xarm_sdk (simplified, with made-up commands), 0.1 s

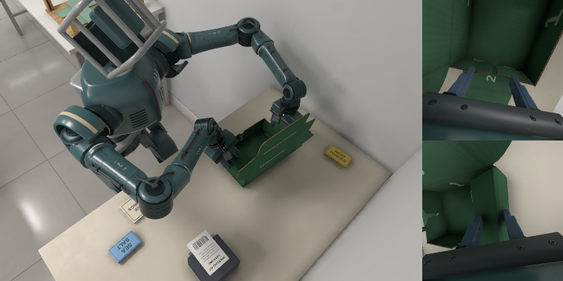R 426 47 75, 44 20 -88, -27 -90 -34, 40. L 530 254 83, -1 -7 -100, -91 40 -2, 68. Base. Camera 612 -520 1046, -25 51 -82, 88 47 3
right.set_servo_cartesian([425.9, 47.0, 74.9, -158.9, -19.8, -24.4])
right.set_gripper_position(311)
left.set_servo_cartesian([529.9, 254.2, 82.6, -178.6, -3.9, -114.0])
left.set_gripper_position(527)
base.move(0.0, 0.0, 0.0)

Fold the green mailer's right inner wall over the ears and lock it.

right.set_servo_cartesian([428.9, 50.3, 64.7, -167.7, -22.5, -24.3])
right.set_gripper_position(299)
left.set_servo_cartesian([528.9, 256.4, 66.7, -179.7, -3.8, -113.9])
left.set_gripper_position(537)
